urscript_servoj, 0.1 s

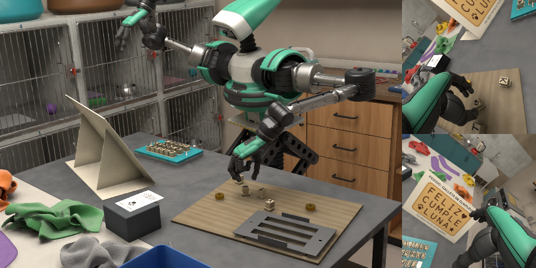R joints 128 39 -69 94 -95 107 -127, 479 -131 425, 0 0 -100, 100 0 0, 96, tips 15 -12 123, 21 106 124, 4 106 125, -13 107 122, -28 104 102. L joints 89 103 -86 111 109 -51 -33, 426 426 71, 1 0 -100, -83 55 -1, 31, tips 14 -23 125, 24 -70 125, 6 -70 126, -10 -40 66, -21 -39 60. Torso joints 224. Base. Camera 1272 1498 667, -52 -80 -32, -83 56 -6
servoj([2.2278, 0.6727, -1.1967, 1.6402, -1.6615, 1.8650, -2.2081]) # right
rq_move(0) # right
set_thumb([0.015, -0.012, 0.123]) # right
set_index([0.021, 0.106, 0.124]) # right
set_middle([0.004, 0.106, 0.125]) # right
set_ring([-0.013, 0.107, 0.122]) # right
set_little([-0.028, 0.104, 0.102]) # right
servoj([1.5538, 1.7915, -1.5018, 1.9318, 1.9062, -0.8945, -0.5796]) # left
rq_move(172) # left
set_thumb([0.014, -0.023, 0.125]) # left
set_index([0.024, -0.070, 0.125]) # left
set_middle([0.006, -0.070, 0.126]) # left
set_ring([-0.010, -0.040, 0.066]) # left
set_little([-0.021, -0.039, 0.060]) # left
set_torso([0.224])
set_base([0.000, 0.000, 0.0000])

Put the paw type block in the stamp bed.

servoj([2.2276, 0.6717, -1.1972, 1.6389, -1.6620, 1.8647, -2.2086]) # right
servoj([1.5319, 1.7731, -1.5285, 1.9152, 1.9045, -0.8507, -0.5974]) # left
set_thumb([0.015, -0.024, 0.125]) # left
set_index([0.024, -0.069, 0.126]) # left
